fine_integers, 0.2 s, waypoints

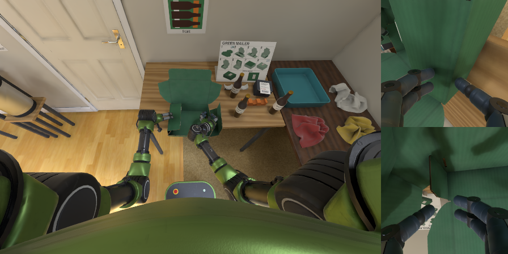R 588 -128 104, 86 -16 -49, 17 99 -4, 28, tips 0 -23 145, 12 22 146, -12 22 146. L 582 140 93, 46 -61 -65, 4 74 -67, 30, tips 0 24 145, 12 -23 147, -12 -23 147. Base. Camera 95 27 913, 45 -3 -89, -4 -100 2
58832,-12800,10376,1518,20835,-1382,2769,0,-2309,14504,1151,2181,14630,-1152,2158,14648,58197,13958,9308,-1754,24968,-9702,3001,0,2408,14542,1152,-2306,14674,-1151,-2300,14673,0,0,0

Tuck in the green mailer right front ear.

52994,-13258,13085,3237,21539,278,2799,0,-2301,14487,1152,2169,14635,-1152,2155,14663,58128,13858,8924,-1749,25025,-9638,2876,0,2394,14541,1151,-2049,14657,-1152,-2294,14613,5,7,1
